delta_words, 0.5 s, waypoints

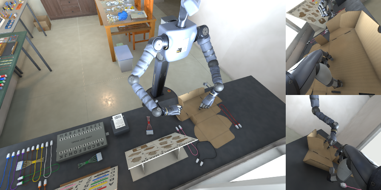R 299 943 538, 51 85 13, 82 -53 22, 26, tips 17 20 105, 16 78 108, 6 44 75, -10 40 66, -22 39 60. L 560 996 629, 0 100 -2, 70 1 72, 54, tips 15 3 124, 15 -89 125, 6 -44 73, -10 -40 65, -22 -39 59. Base. Camera 1012, 2 80 60, 100 -2 0

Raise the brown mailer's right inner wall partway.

R right 28 down 26 away 13 ccw 2 tipleft 3 open 4t501495502i500500500m500500500r499500500l501500500 L right 4 down 26 away 5 tipaway 1 close 15t500494501i501498500m500500500r500500500l500500500 B500500501
